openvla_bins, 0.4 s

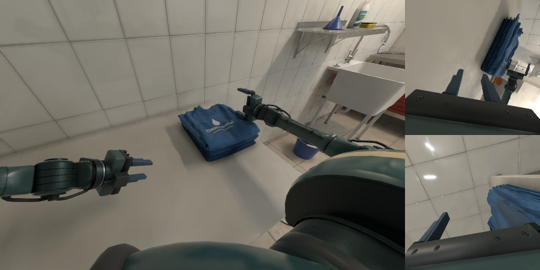R 186 -169 733, -47 -48 74, 4 82 57, 110. L -185 110 463, 52 13 85, 43 -89 -13, 41. Base. Head -28 40. Camera 1297, 0 -77 -64

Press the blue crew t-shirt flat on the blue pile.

126 135 132 128 128 128 254 128 128 128 128 128 128 96 128 128 128 128 128
